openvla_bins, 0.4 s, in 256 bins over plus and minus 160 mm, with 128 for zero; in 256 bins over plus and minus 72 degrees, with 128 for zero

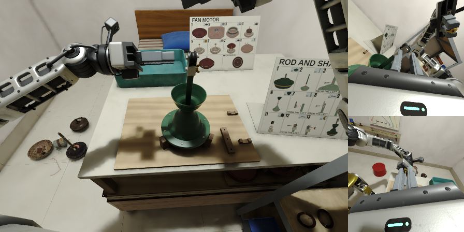R 23 -203 242, -94 25 21, -18 -94 30, 10. L -11 -139 346, 100 -5 4, 5 19 -98, 21. Base. Head 8 49. Camera 513, 0 -66 -75

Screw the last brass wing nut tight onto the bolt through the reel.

166 154 178 139 109 139 0 128 128 128 128 128 128 49 128 128 128 128 128
